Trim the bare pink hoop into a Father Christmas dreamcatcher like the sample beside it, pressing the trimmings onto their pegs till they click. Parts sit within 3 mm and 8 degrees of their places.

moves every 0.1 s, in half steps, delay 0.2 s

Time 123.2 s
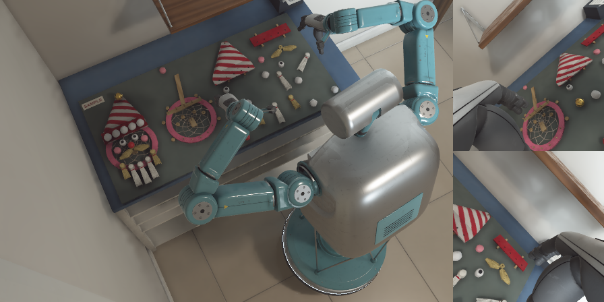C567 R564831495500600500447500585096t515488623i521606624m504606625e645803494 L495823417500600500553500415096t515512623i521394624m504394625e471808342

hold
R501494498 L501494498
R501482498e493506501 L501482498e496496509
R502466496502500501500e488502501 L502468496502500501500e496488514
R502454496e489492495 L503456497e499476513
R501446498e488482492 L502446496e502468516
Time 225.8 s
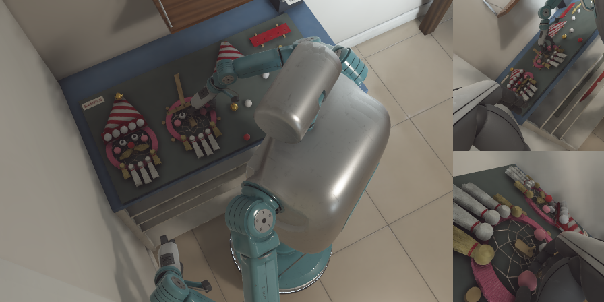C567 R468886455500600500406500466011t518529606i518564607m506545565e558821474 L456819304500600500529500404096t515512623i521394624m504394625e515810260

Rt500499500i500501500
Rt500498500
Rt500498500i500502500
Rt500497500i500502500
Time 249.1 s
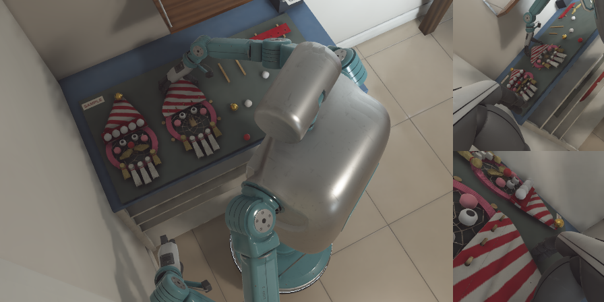C567 R445883480498600500404499471096t515480619i521614620m504614621e531812468 L456819304500600500529500404096t515512623i521394624m504394625e515810259

R500460500
R500460500
R500468500
R500480500
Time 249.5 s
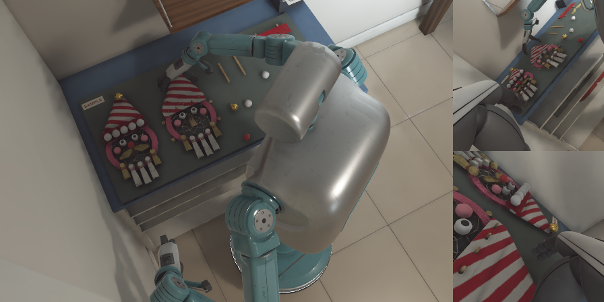C567 R445877480498600500404499471096t515480619i521614620m504614621e534811471 L456819304500600500529500404096t515512623i521394624m504394625e515810259

hold
hold
hold
R500498500i500499500m500499500
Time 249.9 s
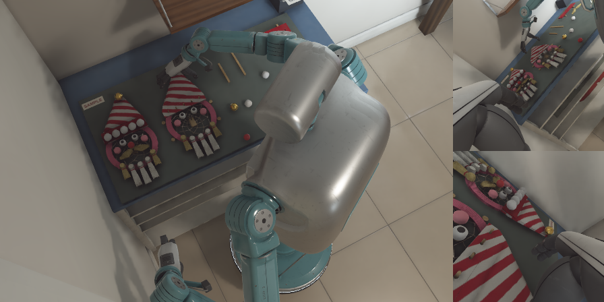C567 R445872480498600500404499471096t515480619i521614620m504614621e535810473 L456819304500600500529500404096t515512623i521394624m504394625e515810259

Rt500502501i499497501m500485501
R500500500t500504503i496495503m500454492
Rt500506503i495494503m501436465
Rt500506503i496494503m502452457
Rm502478464
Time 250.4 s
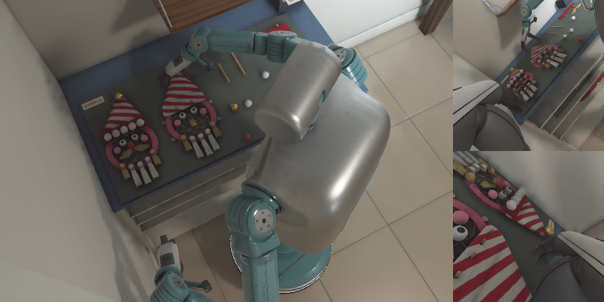C567 R445872480498600500404499471096t515482621i518611622m504579618e535810473 L456819304500600500529500404096t515512623i521394624m504394625e515810259

hold
hold
hold
R508490506500504500500t500505502i500489502
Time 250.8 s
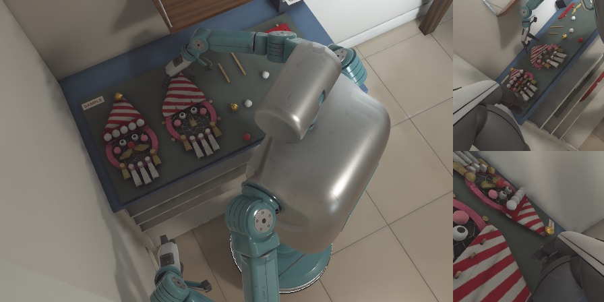C567 R445872480498600500404499471072t515487623i515606624m506544575e535810473 L456819304500600500529500404096t515512623i521394624m504394625e515810259

R522482514500510500500t500511502i500484501
R545486531500520500500t500511501i500485497e560498538
R567494545498530499500t500511500i500489490
R579498555498534499500t500509495i500495492
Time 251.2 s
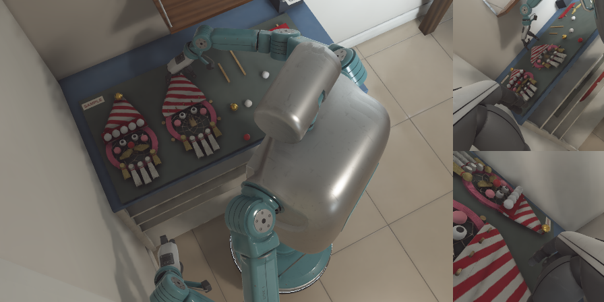C567 R448870482498600500403499476057t515495625i515592625m506543575e539810475 L456819304500600500529500404096t515512623i521394624m504394625e515810259

R582500556498536499500t500510489i500496492
R584500557500538500500t501509491i500499499
R584500557500538500500t500505501i500494496m500500498
R585502555500538500500t500500499i500499497m500500499
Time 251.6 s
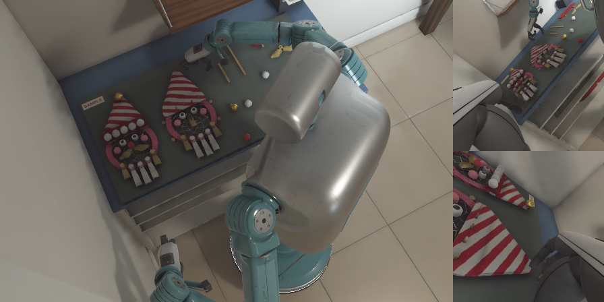C567 R464870494499600500400499501039t516509618i516583615m506543575e556810483 L456819304500600500529500404096t515512623i521394624m504394625e515810259

R584502557499538497500t499500496i499501500
R584502557499538497500t500502496i500500502
R584504557500538500500t499500497i500500499m500500501
R584506557500538500500t500499500i501499499
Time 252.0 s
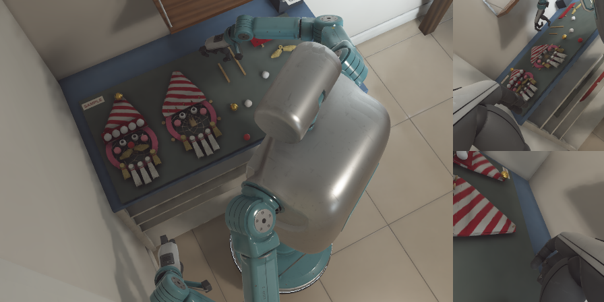C567 R480870504499600500403499525036t516512616i515581613m506543573e573808486 L456819304500600500529500404096t515512623i521394624m504394625e515810259

R584508557500538500500t500502500i500497499m500500498
R582510556500536500500t500500497i500501499m499500500
R584510557501536498500t500501499i500499499
R584510557499538497500t500499498i500502500m500500501
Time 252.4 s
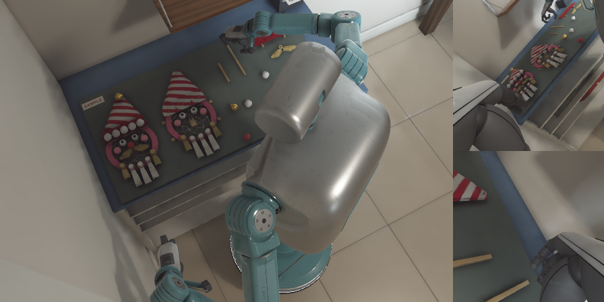C567 R500871517499600500416499553033t515513614i516579613m506543573e587805486 L456819304500600500529500404096t515512623i521394624m504394625e515810259

R584512557498538499500
R584514557500538500500
R584514557501538498500
R579512553501536498500e522478501
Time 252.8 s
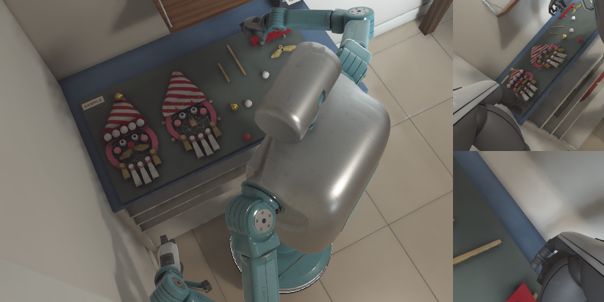C567 R517873529500600500433500574034t515513611i515581612m506543574e596800486 L456819304500600500529500404096t515512623i521394624m504394625e515810259

R571512547500532500500
R547518532500522500500
R526524516
R508518506501504498500
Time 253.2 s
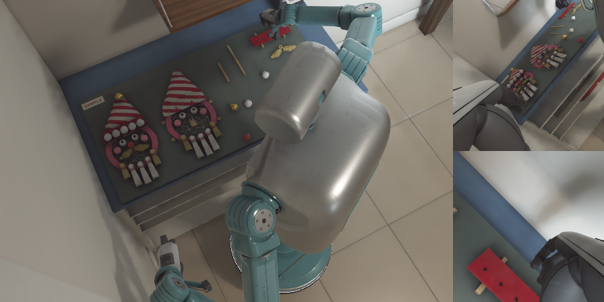C567 R533876540500600500453500588035t515512611i515581612m506543574e602796486 L456819304500600500529500404096t515512623i521394624m504394625e515810259

hold
R498500499500500500500
hold
R500500500
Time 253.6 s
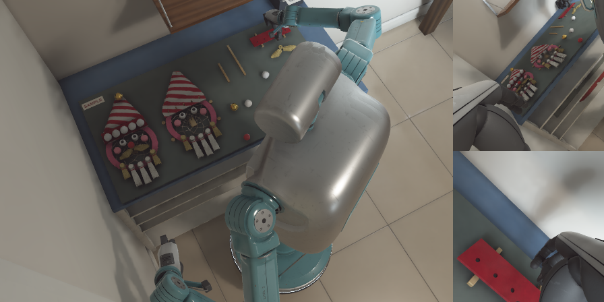C567 R535879541500600500456500590035t515512611i515581612m506543574e601798485 L456819304500600500529500404096t515512623i521394624m504394625e515810259

R500508500
R497524501
R496534500
R497534501
R500524500
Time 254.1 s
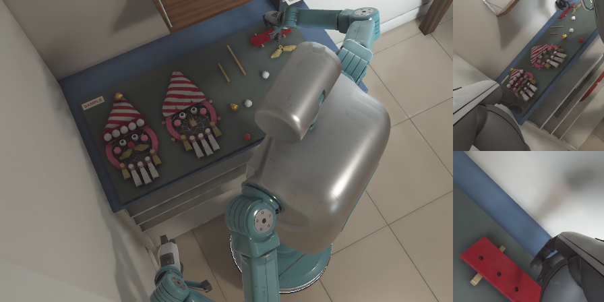C567 R535881541500600500455500590035t515512611i515581612m506543574e600799485 L456819304500600500529500404096t515512623i521394624m504394625e515810259

hold
R500502500
hold
hold
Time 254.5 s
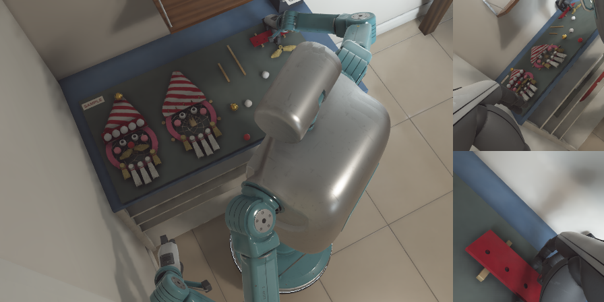C567 R534886541500600500455500589035t515512611i515581612m506543574e598803484 L456819304500600500529500404096t515512623i521394624m504394625e515810259

Rt501505495i501496495
hold
Ri500496496
Rt500505499i500497499
Rt500505500i500495500
hold
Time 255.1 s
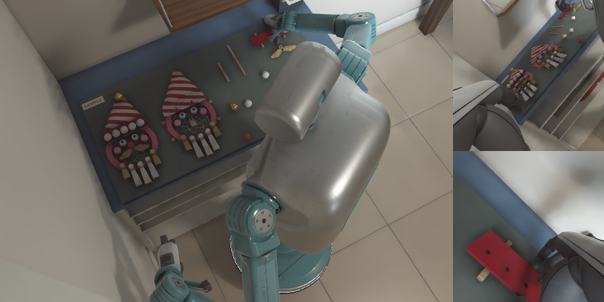C567 R534886541500600500455500590028t516517606i516577607m506543574e598803484 L456819304500600500529500404096t515512623i521394624m504394625e515810259

Rt500500499i500499500
Rt500502499i500497499m500500497
R498492499
R495474496t501503500m500500497
R482462486t501503500i501496499m500500497
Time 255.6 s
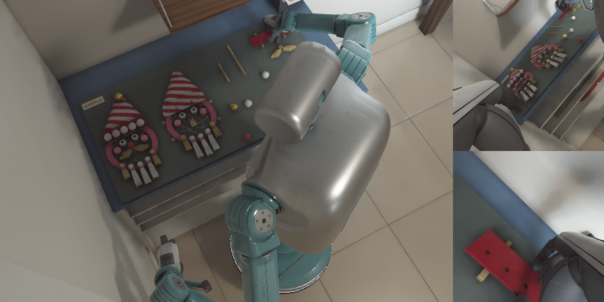C567 R534886541500600500455500590025t516519606i516574608m506543573e598803484 L456819304500600500529500404096t515512623i521394624m504394625e515810259

R466464468m500500497
R446472450t500504499m500500497
R430482436m500500497
R419488427
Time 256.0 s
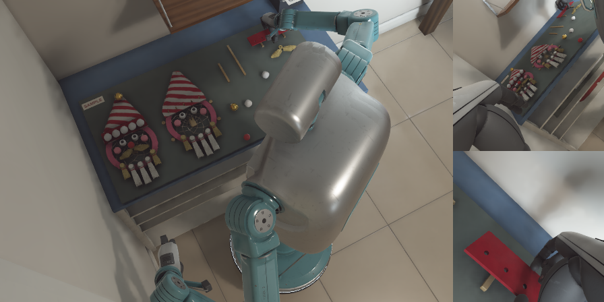C567 R531880538500600500455500590024t517519607i517574608m506543569e600800484 L456819304500600500529500404096t515512623i521394624m504394625e515810259

R416490423m500501498
R416490423
R418492424e447542487
R418494424500498500500
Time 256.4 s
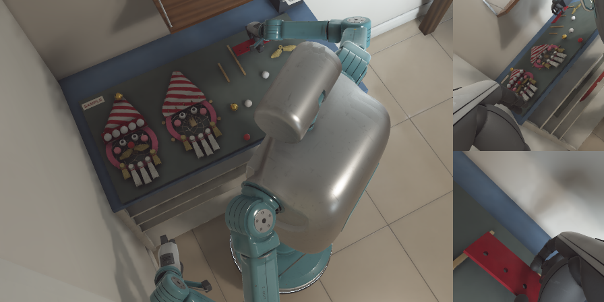C567 R515877523500600500456500590024t516520607i517574608m506544566e594808482 L456819304500600500529500404096t515512623i521394624m504394625e515810259

R417494426
R418496424
R418496424
R416498423
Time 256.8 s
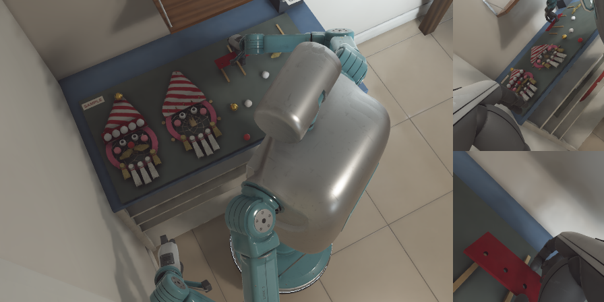C567 R498875508500600500455500589024t516520607i517574608m506544565e582817479 L456819304500600500529500404096t515512623i521394624m504394625e515810259

R418500424e416524467
R418502424
R418502424
R418504422
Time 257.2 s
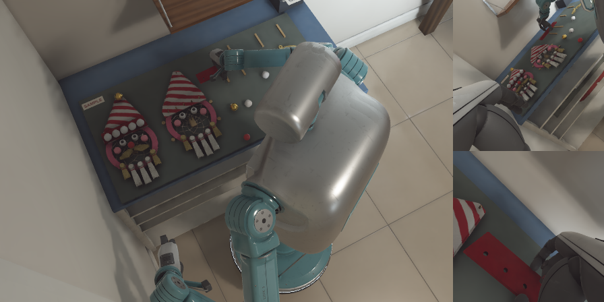C567 R480875491500600500455500589024t516520607i517574608m506544565e565824472 L456819304500600500529500404096t515512623i521394624m504394625e515810259

R418504422
R420504425
R423502431e419490451
R439508445500500500500e435488460
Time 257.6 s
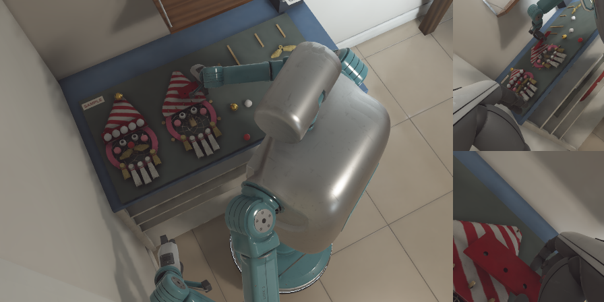C567 R465875477500600500455500589024t516520607i517574608m506544565e547827462 L456819304500600500529500404096t515512623i521394624m504394625e515810259

R463518466
R483522484
hold
hold
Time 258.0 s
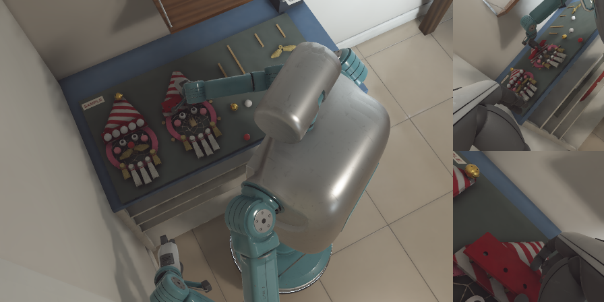C567 R450877464501600500455500589024t516520607i517574608m506544565e534825453 L456819304500600500529500404096t515512623i521394624m504394625e515810259

hold
R500504500499500502500
R501506498498502505500
R502506501499502508500
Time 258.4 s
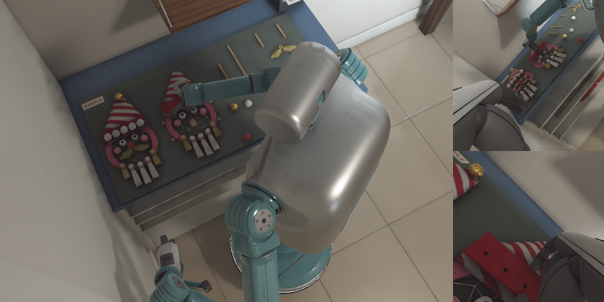C567 R449879463500600500455500589024t516520607i517574608m506544565e533825452 L456819304500600500529500404096t515512623i521394624m504394625e515810259

R500506500
R500510500500500504500
R501516498499500502500
R500518500
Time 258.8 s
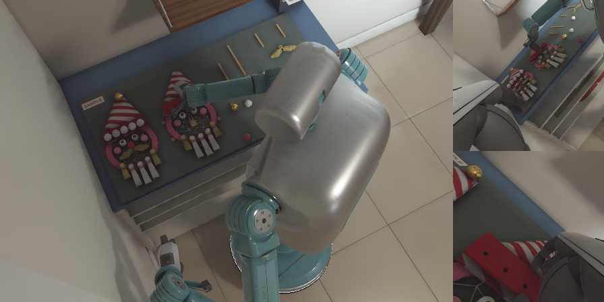C567 R449880463496600499456499590024t516520607i517574608m506544565e535826452 L456819304500600500529500404096t515512623i521394624m504394625e515810259

R500516500
R500510500
hold
hold
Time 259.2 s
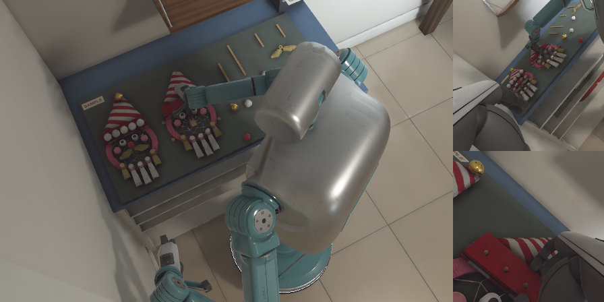C567 R449883463496600499456499590024t516520607i517574608m506544565e535827451 L456819304500600500529500404096t515512623i521394624m504394625e515810259

Rt501503499i500497499m500500499
Rt500501500i500499500m500500499
Rt500499500i500501500m500500501
Rt499499500m500500501
Rt499498500i500503500
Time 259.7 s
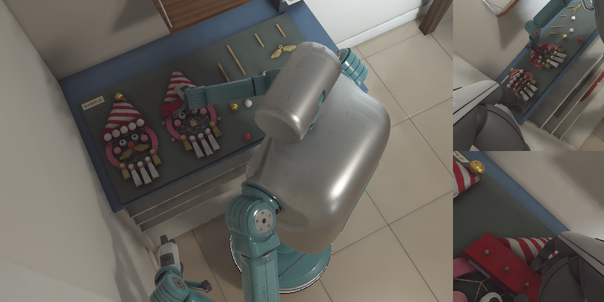C567 R449884463495600499456499590025t517520607i517574607m506544564e535827451 L456819304500600500529500404096t515512623i521394624m504394625e515810259

Rt500497501
Rt499495504i498507505m500500501
Ri498508506m500499505
Rt499497503i498510506m500500506
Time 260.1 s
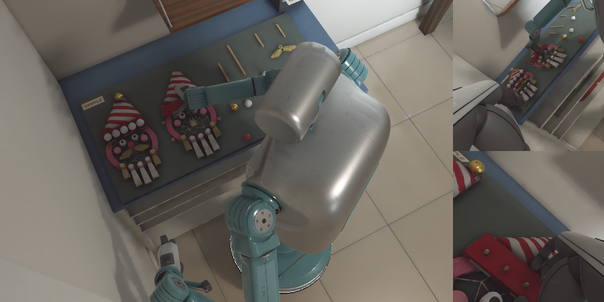C567 R449884463495600499456499590027t516517607i517575607m506544565e535827451 L456819304500600500529500404096t515512623i521394624m504394625e515810259

Rm500500506
R499504506i499510503m500500504
R504488511i498511503
R508470521
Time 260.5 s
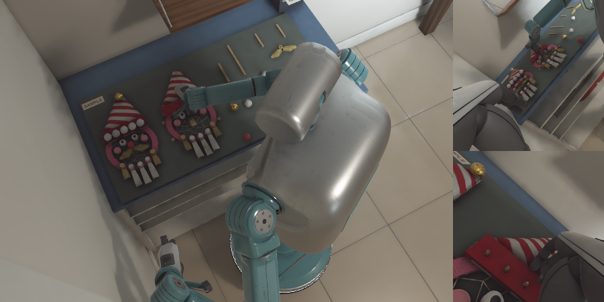C567 R449883462495600500456498590033t515513611i516577611m506544572e535827451 L456819304500600500529500404096t515512623i521394624m504394625e515810259

R525468548i499508501m500500501
R542474573499500497500i500498499
R556484591i501494498e557492560
R561490595i501494498e560488562
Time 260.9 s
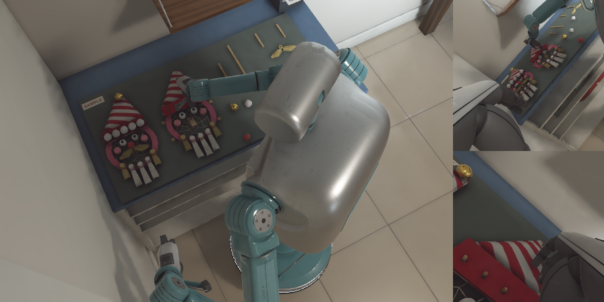C567 R453878469496600499456499590038t515513611i514588614m506544574e538827455 L456819304500600500529500404096t515512623i521394624m504394625e515810259

R562494597e563486556
R563494594501500498500e561484549
R569494592
R576496586
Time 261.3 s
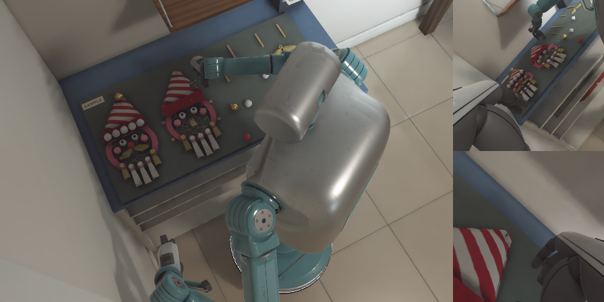C567 R466876489497600499456499590035t515513611i515582612m506544574e550825467 L456819304500600500529500404096t515512623i521394624m504394625e515810259

R583498579
R590500568501500498500
R596502560
R602502552e589464526
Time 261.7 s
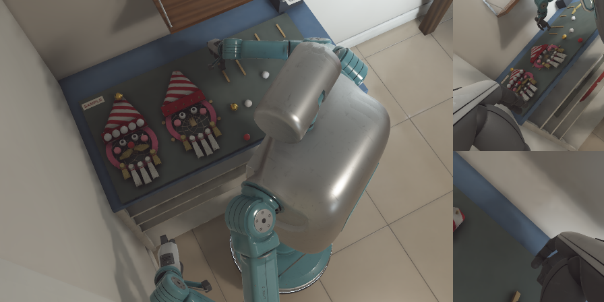C567 R482875506497600500456499590035t515513611i515582612m506544574e565821475 L456819304500600500529500404096t515512623i521394624m504394625e515810259

R606504543e592456523
R609506535499500497500e592450519
R610508527
R611506525
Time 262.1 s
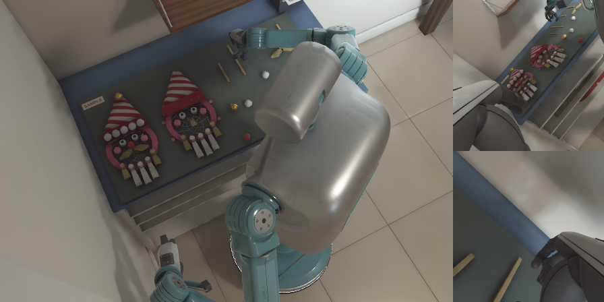C567 R504876517498600500456499590035t515513611i515582612m506544574e584814481 L456819304500600500529500404096t515512623i521394624m504394625e515810259

R612506523
R612506523501500498500
R607506521
R594508520
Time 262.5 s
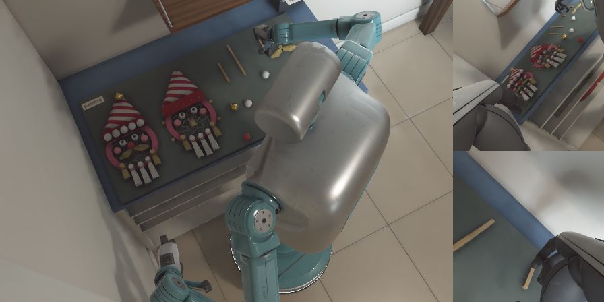C567 R527877522499600500455500590035t515513611i515582612m506544574e602801483 L456819304500600500529500404096t515512623i521394624m504394625e515810259

R568516515
R538522508
R516518503
hold
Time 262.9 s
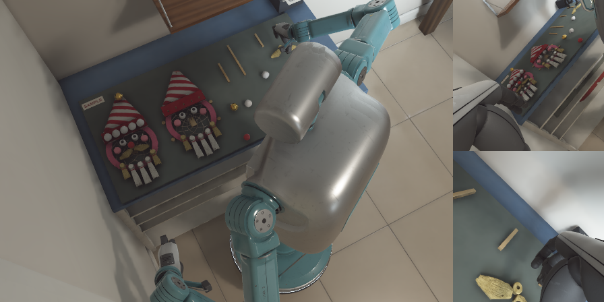C567 R544879525500600500455500590035t515513611i515582612m506544574e610787485 L456819304500600500529500404096t515512623i521394624m504394625e515810259

hold
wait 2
R497504501t501502497i501497496
R497508501t501504496i501495496
R497510501t501504496i501495497
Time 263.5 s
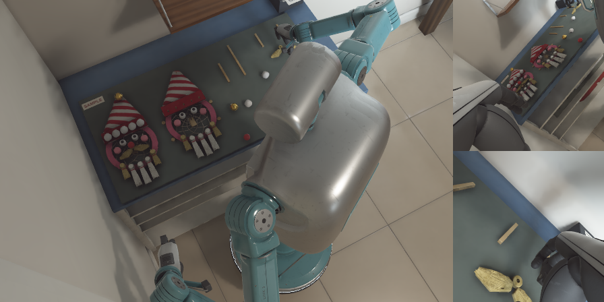C567 R546881526500600500455500590035t515513611i515582612m506544574e611788484 L456819304500600500529500404096t515512623i521394624m504394625e515810259

R497510501t501503498
R499512502t500503499i500497499m500500499
R500514500t500501500i500499500m500499500
R500522500m500499500
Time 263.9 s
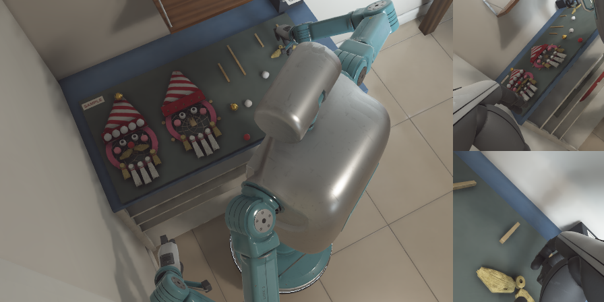C567 R545883526500600500456500590028t516517607i516576608m506544574e610790483 L456819304500600500529500404096t515512623i521394624m504394625e515810259

R500528500501500498500m500500501
R498520499
hold
hold
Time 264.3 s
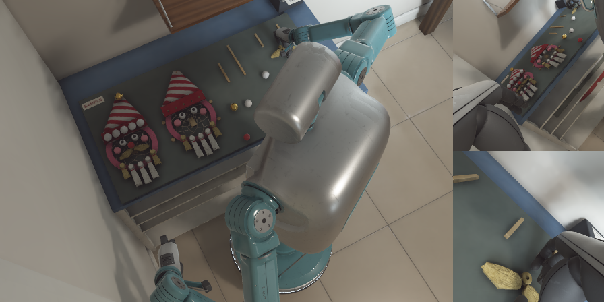C567 R545886526500600500456500590026t516518607i516575608m506543574e610795482 L456819304500600500529500404096t515512623i521394624m504394625e515810259

Rt500503499i500497500
Rt501505499i501495500
hold
Rt501503500i501495500
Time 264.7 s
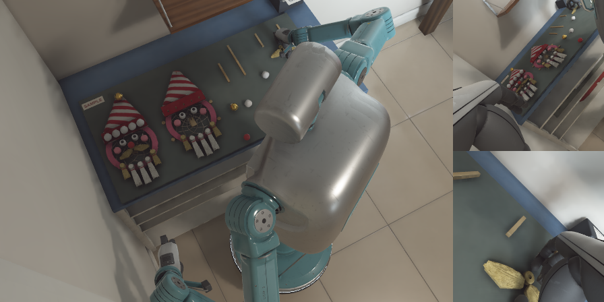C567 R545888526501600500456500590024t516520606i516574607m506543575e610796482 L456819304500600500529500404096t515512623i521394624m504394625e515810259

Ri500495500
Ri500495500
Rt500503500i500496500
Rt500503500i500496500
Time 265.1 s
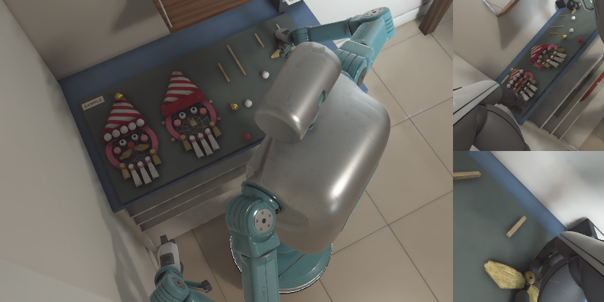C567 R545888526501600500455500590018t517524606i517569607m506543575e610796482 L456819304500600500529500404096t515512623i521394624m504394625e515810259

Rt500504500i500496500
Rt500499500i500499500m500500499
Rt500501499i500498499m500500498
Rt500502499i500497499m500500497
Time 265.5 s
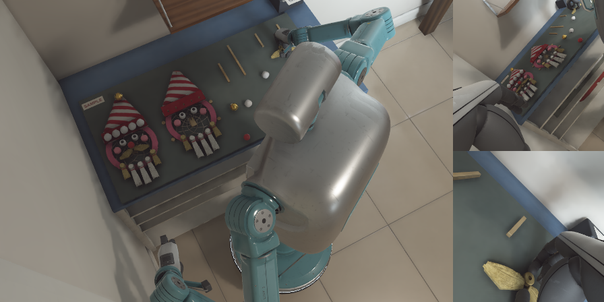C567 R545888526501600500456500590013t517526607i517565608m506543575e610796482 L456819304500600500529500404096t515512623i521394624m504394625e515810259

R500498500t500504499m500500497
R497482497i500496499m500500497
R491466491m500500497
R473462477m500500497
R455468458m500500497
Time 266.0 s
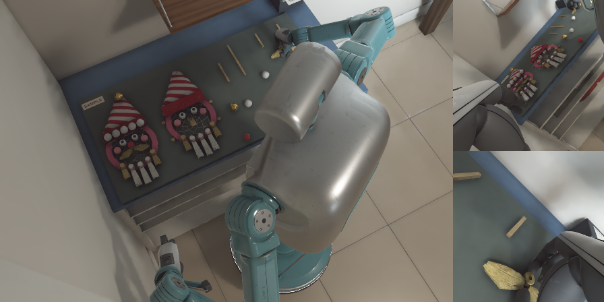C567 R545887525501600500455500590013t517527607i517565607m506544571e610795482 L456819304500600500529500404096t515512623i521394624m504394625e515810259

R435478440e486526498
R422486428m500500497
R416488423
R415490421
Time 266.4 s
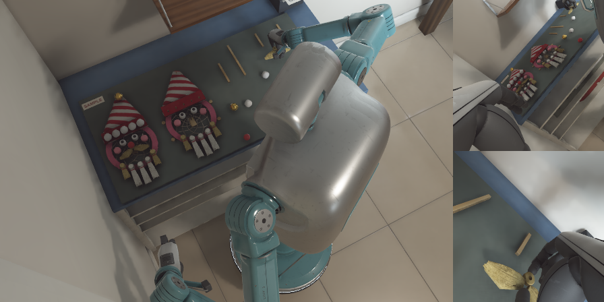C567 R536880518501600500456500590012t517527607i517565608m506544567e609795483 L456819304500600500529500404096t515512623i521394624m504394625e515810259

R415490421
R417492421
R416492423
R416494423e424560473
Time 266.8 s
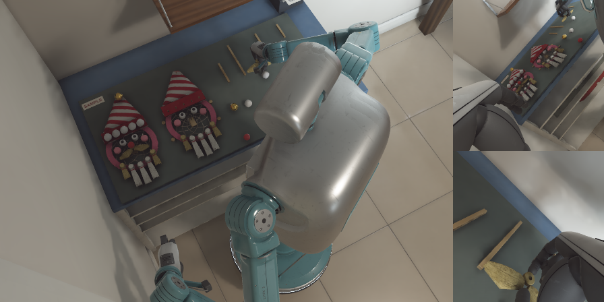C567 R518878501501600500456500590012t517527607i517565608m506544565e600810478 L456819304500600500529500404096t515512623i521394624m504394625e515810259

R417496421e417552470
R417498421
R417498421
R417500421
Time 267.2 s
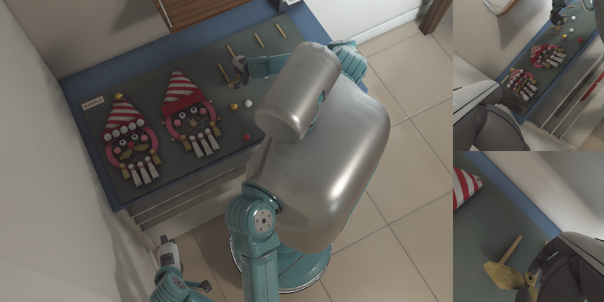C567 R501876485501600500456500590012t517527607i517565608m506544565e584823472 L456819304500600500529500404096t515512623i521394624m504394625e515810259

R416502423500498500500
R416502423e409520453
R417502421e408512451
R417502421e410504447
